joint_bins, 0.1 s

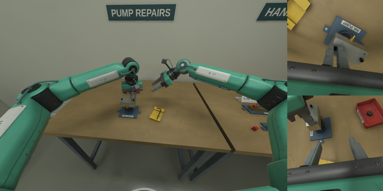R joints 95 48 -90 95 -56 53 -42, 653 -120 985, 14 74 -65, 98 -18 0, 64. L joints 90 18 -80 89 -90 100 -103, 597 11 939, 0 -1 -100, -10 100 -1, 8. Torso joints 520. Camera 142 -9 1323, 78 -7 -62, -9 -100 0

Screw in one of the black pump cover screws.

128 128 128 128 128 128 128 148 128 128 128 128 128 128 83 0 128
